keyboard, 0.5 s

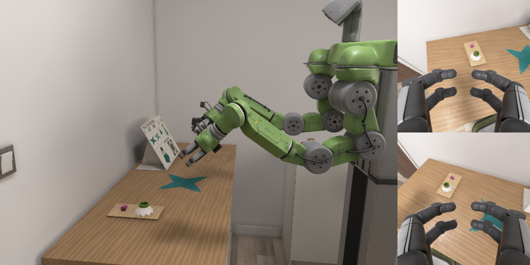R -13 353 1487, -68 70 -19, -27 0 96, 24, tips 18 -20 130, 18 20 131, -18 20 131, -18 -20 131. L -40 354 1109, -65 70 29, 41 0 91, 24, tips 18 20 130, 18 -20 131, -18 -20 131, -18 20 131. Base. Camera 657, 0 22 97, 100 0 0

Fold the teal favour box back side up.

R> a2 f1 w1 x1 L> a2 f1 w1 B 108 -42 -13.0
